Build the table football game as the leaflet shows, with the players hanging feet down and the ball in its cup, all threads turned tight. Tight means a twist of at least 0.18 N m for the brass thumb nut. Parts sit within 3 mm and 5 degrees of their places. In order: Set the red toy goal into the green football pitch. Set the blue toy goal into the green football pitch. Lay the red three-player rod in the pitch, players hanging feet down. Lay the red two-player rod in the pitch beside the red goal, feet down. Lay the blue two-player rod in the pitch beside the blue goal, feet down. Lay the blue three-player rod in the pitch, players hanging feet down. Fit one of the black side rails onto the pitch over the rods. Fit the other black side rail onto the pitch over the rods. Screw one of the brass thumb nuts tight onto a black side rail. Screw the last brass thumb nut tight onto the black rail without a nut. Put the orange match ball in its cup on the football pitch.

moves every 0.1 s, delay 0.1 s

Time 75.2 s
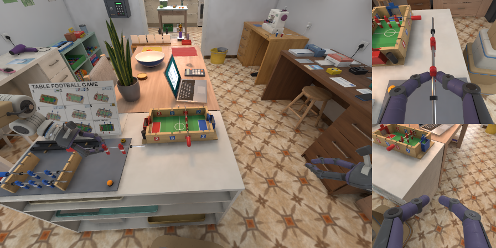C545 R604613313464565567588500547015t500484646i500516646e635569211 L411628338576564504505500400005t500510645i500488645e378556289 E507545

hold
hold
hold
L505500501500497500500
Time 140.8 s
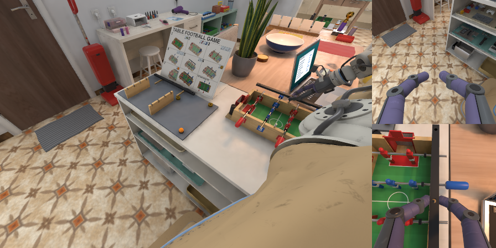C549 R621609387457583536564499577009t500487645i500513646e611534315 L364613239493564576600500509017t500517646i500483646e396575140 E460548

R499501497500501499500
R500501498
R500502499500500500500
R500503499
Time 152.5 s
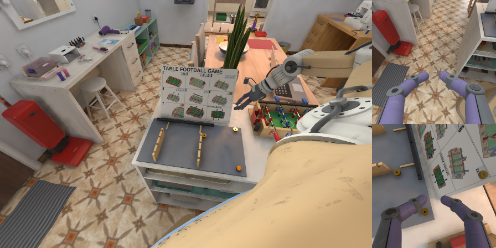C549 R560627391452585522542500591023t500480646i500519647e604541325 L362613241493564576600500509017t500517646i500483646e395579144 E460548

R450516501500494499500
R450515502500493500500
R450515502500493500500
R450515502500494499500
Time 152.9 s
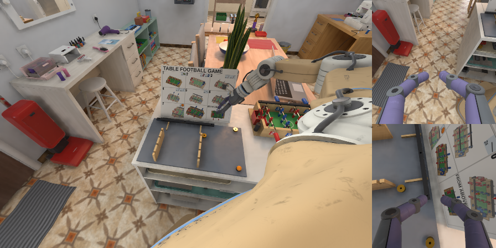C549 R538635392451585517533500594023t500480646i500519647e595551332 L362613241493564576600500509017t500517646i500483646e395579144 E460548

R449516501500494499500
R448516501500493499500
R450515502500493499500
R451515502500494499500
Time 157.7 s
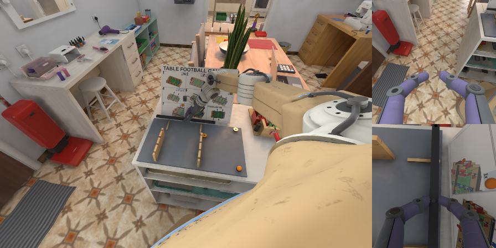C549 R497652395450587507514500599009t500487645i500512646e549568343 L363613241493564576600500509017t500517646i500483646e396579143 E460548

R500464498
R500469498e511484504
R501478498
R501488499
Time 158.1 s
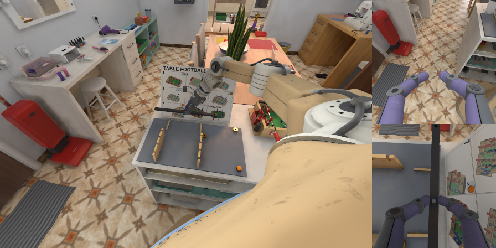C549 R497639394451587507514500599009t500487645i500512646e559562345 L363613241493564576600500509017t500517646i500483646e396579144 E460548

hold
hold
hold
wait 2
R500499499
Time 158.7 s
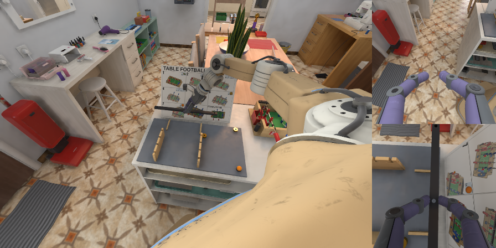C549 R497637394450587507514501599009t500487645i500512646e559561345 L363613241493564576600500509017t500517646i500483646e396579144 E460548

hold
R500499499
hold
hold
B499499500
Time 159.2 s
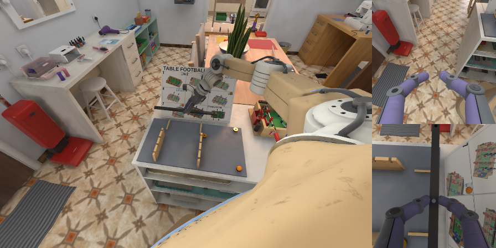C549 R497637394450587507514501599009t500487645i500512646e559561345 L363613241493564576600500509017t500517646i500483646e396579144 E460548

B494495501
B485487501
B474478502
B465470503
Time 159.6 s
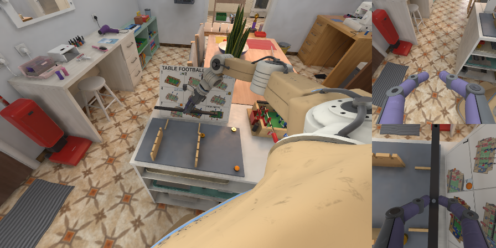C549 R498637394451587507514500599009t500487645i500512646e559561345 L363614241493564576600499509017t500517646i500483646e396579143 E460548

B460466504
B456463504
B456464504
B462468504
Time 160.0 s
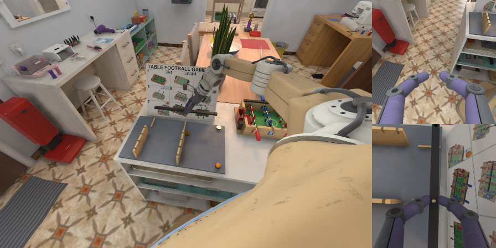C549 R497637394450587507514500599009t500487645i500512646e556561346 L363613241493564576600500509017t500517646i500483646e393579144 E460548

B469473503
B478481502
B489491501
hold
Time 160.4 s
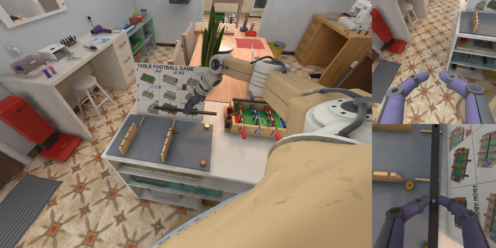C549 R496638395450586507514501599009t500487645i500512646e556561346 L362613241493564576600500510017t500517646i500483646e393579144 E460548

hold
hold
hold
R513498496
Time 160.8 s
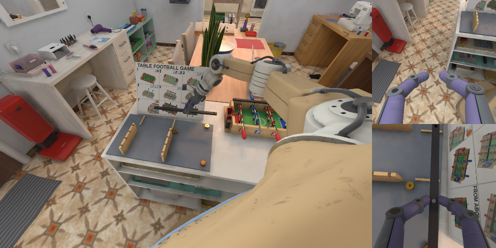C549 R497637394451587507514501599009t500487645i500512646e559561345 L363613241493564576600500509017t500517646i500483646e396579144 E460548

R523498494 L501498499
R535498492
R545498490
R552498489
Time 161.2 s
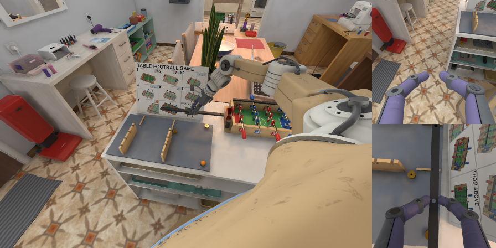C549 R507637392451587507514500599009t500487645i500512646e568561344 L362613241493564576600500509017t500517646i500483646e396579144 E460548

R556498488
R555498488
R554498488
R555498488
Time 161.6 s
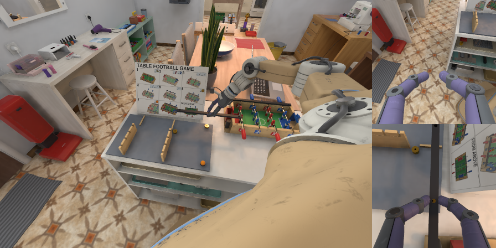C549 R530637388450587507514500599009t500487645i500512646e586557337 L362613241493564576600500509017t500517646i500483646e396579144 E460548

R556498488
R555498488
R556498488
R555498488
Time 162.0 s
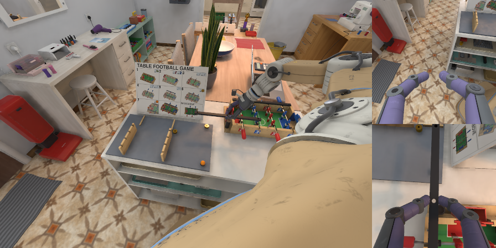C549 R554637383450587507514500599009t500487645i500512646e598550330 L362613241493564576600500509017t500517646i500483646e395579144 E460548

R556497487
R555498487
R555498488
R554498488500501500500
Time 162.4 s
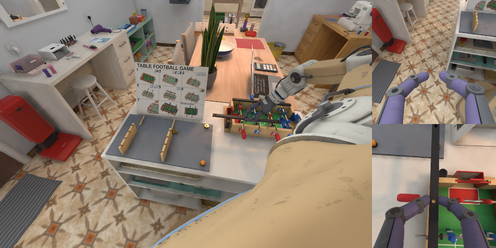C549 R577637379450587507514501599009t500487645i500512646e603543325 L362613241493564576600500509017t500517646i500483646e395579144 E460548

R552499488
R545499490
R537500492
R526503494
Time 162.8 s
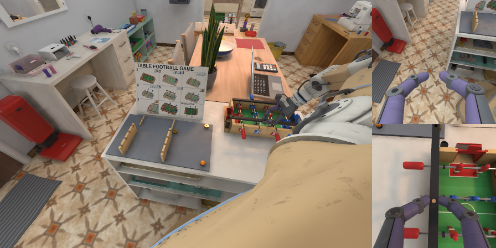C549 R598636375450586507515501599009t500487645i500512646e605542324 L362613241493564576600500509017t500517646i500483646e395579144 E460548

R518506496
R509504496
hold
hold
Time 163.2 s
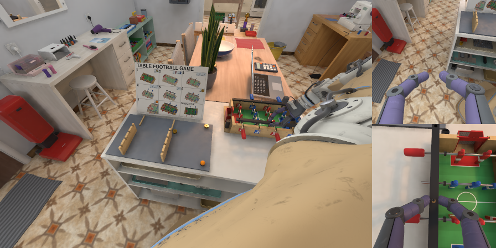C549 R604639373450587507515501599009t500487645i500512646e605547323 L362613241493564576600500509017t500517646i500483646e395579144 E460548

R500499499
R500500500500501500500
R498501500500501499500
R498502499
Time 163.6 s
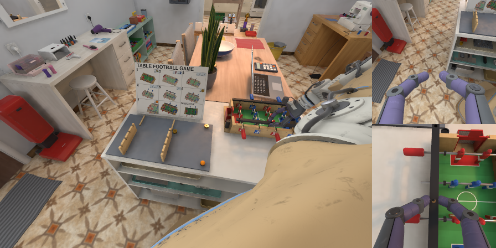C549 R604639374451587507516501599009t500487645i500512646e605547323 L362613241493564576600500509017t500517646i500483646e395579144 E460548

R499503498
R500504499
R500504499
R500504499e497511501
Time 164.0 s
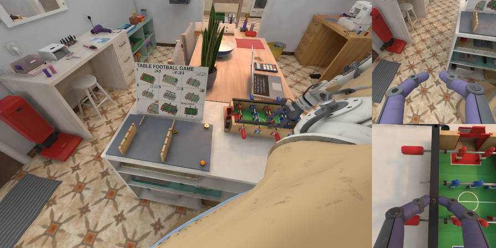C549 R604641374452587507516501599009t500487645i500512646e604548324 L362613241493564576600500509017t500517646i500483646e395579144 E460548

R500504498e497513499
hold
hold
Rt500525487i500462475
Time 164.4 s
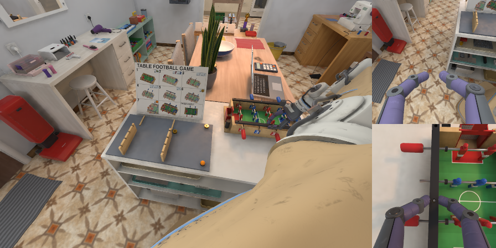C549 R604643374451587507516501599009t500487645i500512646e603552324 L362613241493564576600500509017t500517646i500483646e395579144 E460548

R500498499
hold
hold
R500501499
R500503499
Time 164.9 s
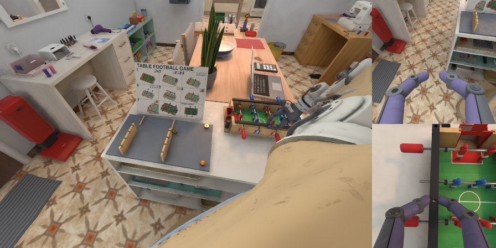C549 R604643374451587507516501599009t500487645i500512646e603552324 L362613241493564576600500509017t500517646i500483646e395579144 E460548

R500504499
R501504498
R501504498
R500504499
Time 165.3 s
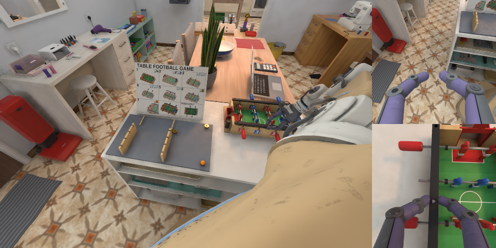C549 R604645374451587507516501599009t500487645i500512646e603555324 L362613241493564576600500509017t500517646i500483646e395579144 E460548

hold
hold
hold
Rt500513494i500479490
Rt500501500i500499500
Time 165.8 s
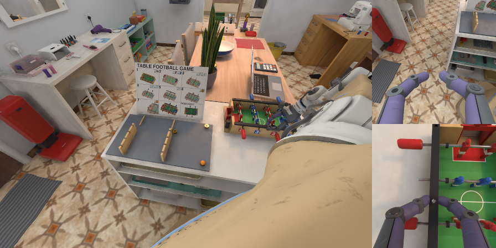C549 R604646374451587507516501599010t500486645i500512646e603557324 L362613241493564576600500509017t500517646i500483646e395579144 E460548

Rt500498500i500502500
R500500498t500496500i500504500
hold
R500499499i500502500
Ri500502500
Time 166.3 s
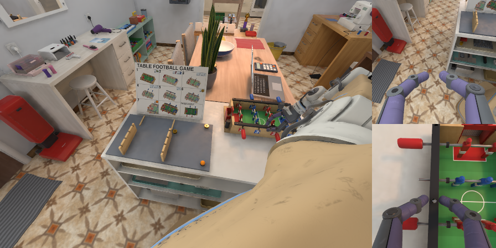C549 R604647374451587507516501599018t500482646i500516646e603557324 L362613241493564576600500509017t500517646i500483646e395579144 E460548

Rt500499500i500502500
R498494500500499499500i500502500
R496488502t500499500e502475504
R494485502501499498500t500492500i500508500
R487489500500496497500
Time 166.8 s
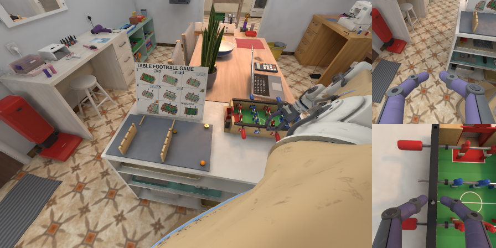C549 R603645375452587507515500599021t500481646i500518646e603552325 L362613241493564576600500509017t500517646i500483646e395579144 E460548

R481493500499493496500
R477495500498492496500
R476496500498493495500
R466496503499490493500
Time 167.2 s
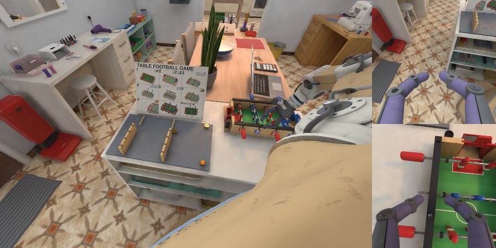C549 R596641376455589504508500600036t500473646i500526646e602548327 L362613241493564576600500509017t500517646i500483646e395579144 E460548

R455496505500486491500
R447495507500484490500
R447494508500484490500e476502518
R448495508501484490500
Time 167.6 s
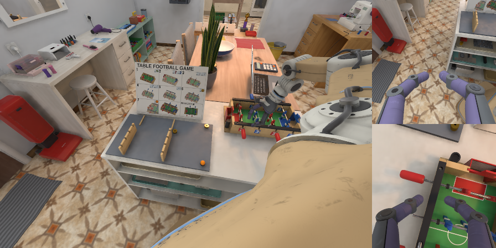C549 R579640378466594497489500599036t500473646i500526646e597549331 L362613241493564576600500509017t500517646i500483646e395579144 E460548

R448495508502484491500
R447496508503484491500
R447495508504484491500
R447496508504485491500
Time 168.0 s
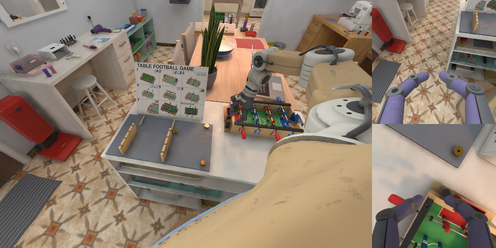C549 R557639382481598493466500594036t500473646i500526646e584550339 L362613241493564576600500509017t500517646i500483646e395579144 E460548

R448497508504485491500e451495517
R454501507505486492500e454493513
R461505506505488494500
R471515503503491496500
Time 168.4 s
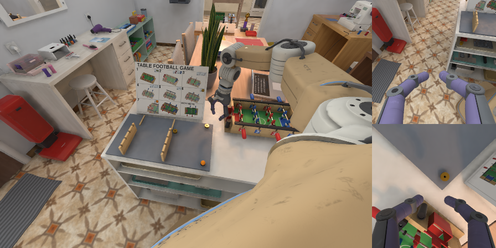C549 R536638386495600497446500584036t500473646i500526646e566549346 L362613241493564576600500510017t500517646i500483646e396579144 E460548

R484523501502495498500
R494525501502498499500
R499523500501499500500
R500514499
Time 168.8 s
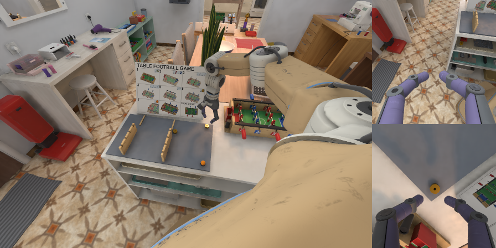C549 R528647387500600500439500579036t500473646i500526646e555554347 L362613241493564576600500509017t500517646i500483646e396579144 E460548

R501504499
hold
hold
R501504499
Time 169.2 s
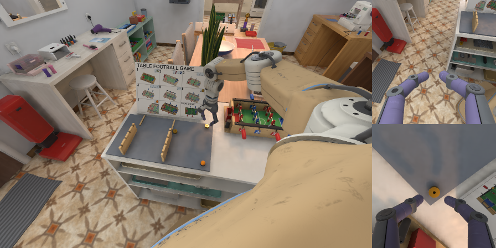C549 R528651387500600500438500579036t500473646i500526646e553556347 L362613241493564576600500509017t500517646i500483646e396579144 E460548

R501511499
R501514499
R501515499
R500514500
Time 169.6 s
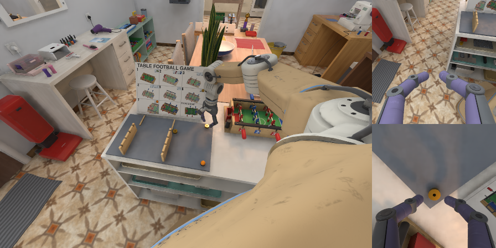C549 R528655387500600500439500579036t500473646i500526646e551559346 L362613241493564576600500509017t500517646i500483646e396579144 E460548

R501512499
R501506499
hold
hold
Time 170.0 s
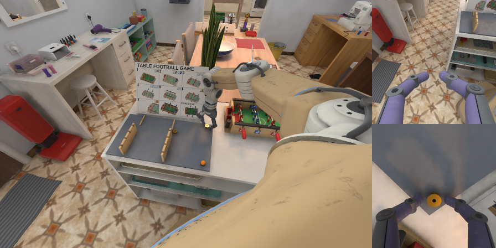C549 R528661387500600500439500579036t500473646i500526646e548562345 L362613241493564576600500509017t500517646i500483646e396579144 E460548

Rt500504500i500496500
hold
Rt500504500i500496500
Rt500504500i500496500
Rt500504500i500496500
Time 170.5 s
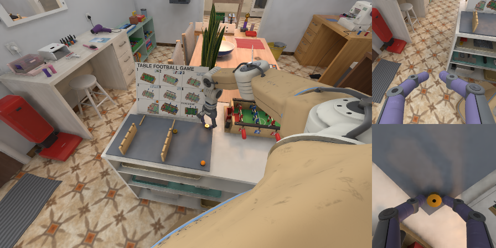C549 R528661387500600500439500579027t500478646i500522646e548562345 L362613241493564576600500509017t500517646i500483646e396579144 E460548

Rt500504500i500496500
Rt500504500i500496500
Rt500502499i500495498
Rt500506498i500489496
Rt500510496i500484494
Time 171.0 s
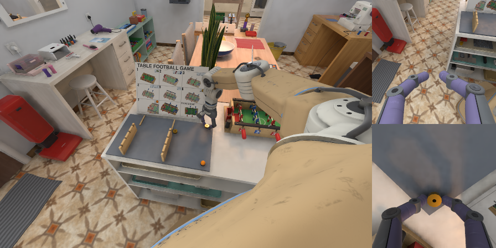C549 R528661387500600500439500579023t500481646i500520647e548562345 L362613241493564576600500509017t500517646i500483646e396579144 E460548

hold
Rt500511496
hold
hold
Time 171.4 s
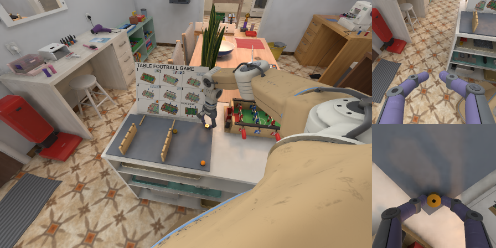C549 R528661387500600500439500579020t500481645i500518646e548562345 L362613241493564576600500509017t500517646i500483646e396579144 E460548

R500488499
R502477498
R508466497500497500500
R515461496500493500500
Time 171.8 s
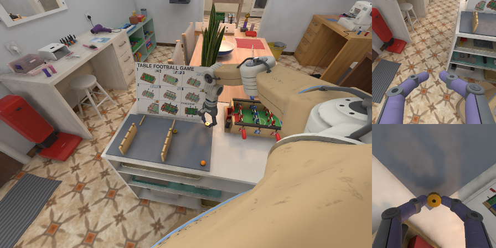C549 R528655387500600500438500579020t500481645i500518646e551560346 L362613241493564576600500509017t500517646i500483646e396579144 E460548

R524468494500488500500
R532477493499483500500e531481498
R536486492499481500500
R536490493500481500500
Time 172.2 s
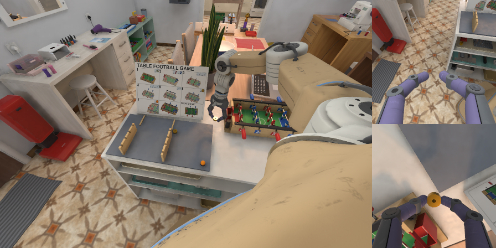C549 R539643385500600500424500565020t500481645i500518646e565550346 L362613241493564576600500509017t500517646i500483646e396579144 E460548

R536491492500481500500
R536491492499481500500
R536491492499481500500
R536491493500481500500
